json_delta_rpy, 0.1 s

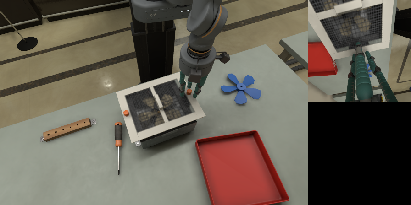R 468 59 133, 0 0 -100, -75 -66 0, 40. Base. Camera 816 -107 687, -50 4 -86, 15 99 -4

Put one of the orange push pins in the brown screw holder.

{"arm": {"grip": 0.06}}
